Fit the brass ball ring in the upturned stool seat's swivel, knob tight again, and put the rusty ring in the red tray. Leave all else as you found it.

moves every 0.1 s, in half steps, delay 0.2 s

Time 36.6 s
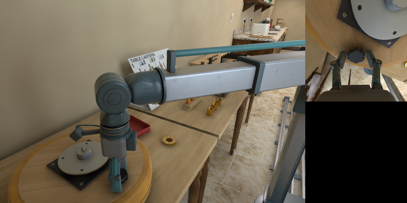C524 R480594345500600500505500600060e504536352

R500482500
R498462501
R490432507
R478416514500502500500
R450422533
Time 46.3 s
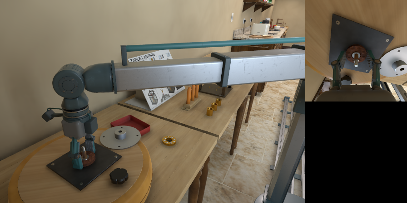C524 R453594363500600500523500597057e477536368

R502428503
R504424514500508500500
R509432532500520500500
R519448566500540500500
R528466599500560500500
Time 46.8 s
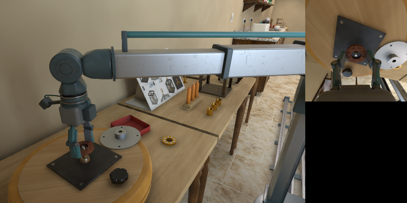C524 R453583363500600500524500597057e477526368

R536482622500574500500
R538492633500580500500
R539500634502580499500
R538504633502580499500
R538504633502580499500
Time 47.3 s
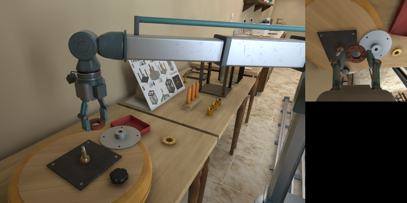C524 R459575383500600499562501579057e484520387

R538506633500582500500
R538508633500582500500
R540514631500580500500
R538530628502576499500
R535550620502572499500
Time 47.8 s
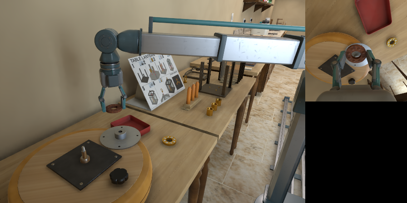C524 R467576412500600499596500529057e492521412

R529576603502562499500
R523596580500550500500
R517600551501534502500
R510592530501520502500
R504568514
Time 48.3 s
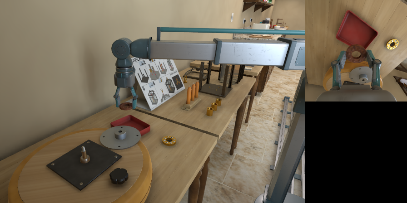C524 R475589436500600500598500479057e499532434

R502546506
hold
R500508500
hold
hold
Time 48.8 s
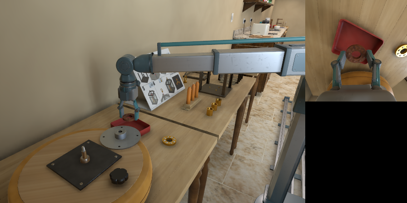C524 R476603440500600500595500470057e501544437

hold
R500510500
R500524500
R500546500
R500558500
R500556500
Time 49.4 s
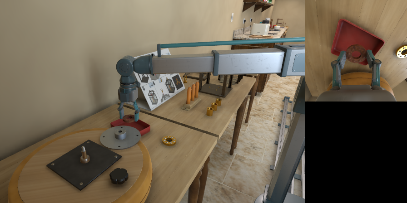C524 R476605440500600500595500470057e501546437

R500544500
R500530500
R500522500500500500513
hold
hold
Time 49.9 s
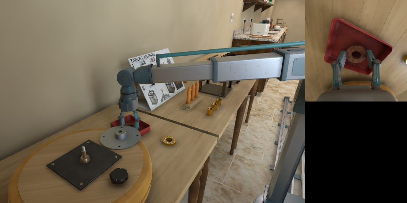C524 R476615440500600500595500470057e501555437

hold
hold
hold
hold
hold
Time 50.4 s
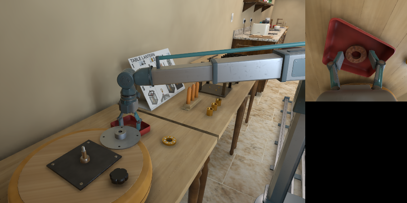C524 R476617440500600500595500470070e501557437

R500486500
R502470499
R503450498
R513440494
R536442482
R566452466
R592470455
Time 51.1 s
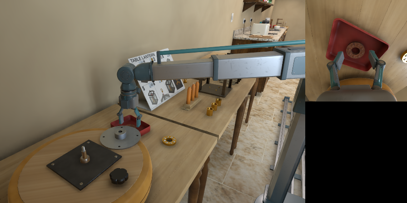C524 R476610440500600500595500470070e501551437

R607482448500500500510
R612492444
R612498444
R610504445
R606512446
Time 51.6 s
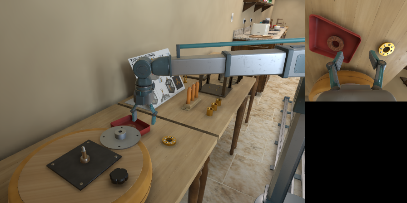C524 R495603431499600500595501470076e520544428

R590520456
R569526467
R544526479
R523522488
R508514495
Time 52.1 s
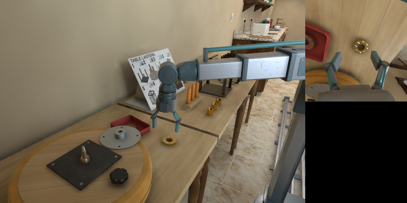C524 R516606420499600500595501470080e541547419

hold
hold
hold
R498512501
R498526501
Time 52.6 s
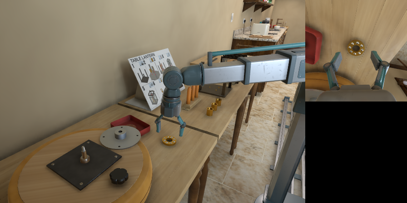C524 R519609419500600500595500470080e544549418

R498538501
R500542500
R500536500
R500528500
R500516500
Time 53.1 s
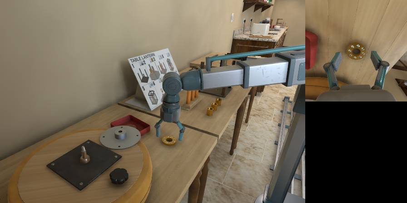C524 R519615419500600500595500470080e543554418

hold
hold
R500500500500500500465
hold
hold
hold
